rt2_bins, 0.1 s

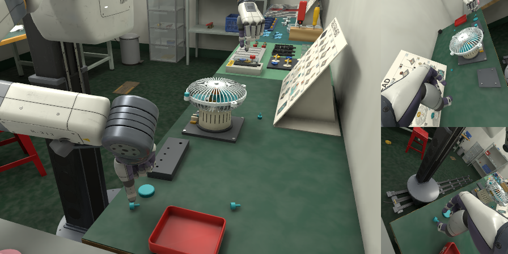R 360 -394 52, 1 1 -100, -52 86 0, 14, tips 15 26 124, 15 68 125, 7 44 74, -10 40 66, -21 40 60. L 460 258 192, -1 0 -100, -50 87 0, 18, tips 15 -24 124, 15 -70 125, 6 -44 74, -10 -40 66, -21 -39 60. Base. Camera 628 -820 459, -28 83 -48, 95 32 0

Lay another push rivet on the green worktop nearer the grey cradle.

0 128 128 128 128 128 128 217 128 128 128 128 128 128 128 128 128 128 128 128 128 128 128 128 128 128 128 128 128 208 128 128 128 128 128 128 128 128 128 128 128 128 128 128 128 128 128 128
